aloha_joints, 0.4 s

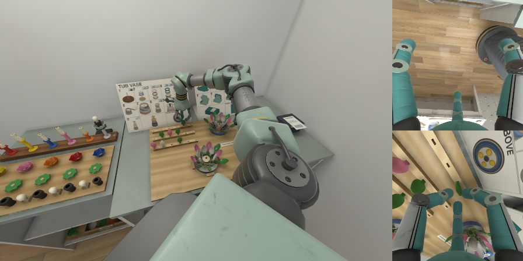R joints 97 59 -114 72 -107 84 -96, 536 -501 97, 5 -3 -100, -10 -99 3, 19, tips 0 -17 147, 15 9 147, -15 9 147. L joints 115 44 -100 74 -120 127 -105, 554 333 340, 0 0 -100, 0 -100 0, 142, tips 0 82 147, 71 -41 147, -71 -41 147. Torso joints 375. Base. Head -51 45. Camera 78 -64 613, 45 -55 -70, -77 -63 0
[2.003, 0.761, -1.743, 1.296, -2.096, 2.222, -1.824, 1.00, 0.000, 0.082, 0.147, 0.071, -0.041, 0.147, -0.071, -0.041, 0.147, 1.686, 1.031, -1.996, 1.263, -1.876, 1.463, -1.682, 0.13, 0.000, -0.017, 0.147, 0.015, 0.009, 0.147, -0.015, 0.009, 0.147, 0.375, 0.000, 0.000, 0.000, -0.886, 0.777]

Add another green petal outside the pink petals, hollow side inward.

[2.003, 0.761, -1.742, 1.296, -2.096, 2.222, -1.824, 1.00, 0.000, 0.082, 0.147, 0.071, -0.041, 0.147, -0.071, -0.041, 0.147, 1.618, 1.030, -1.981, 1.268, -1.885, 1.377, -1.628, 0.06, 0.000, -0.012, 0.147, 0.011, 0.007, 0.147, -0.011, 0.006, 0.147, 0.375, 0.000, 0.000, 0.000, -0.886, 0.777]
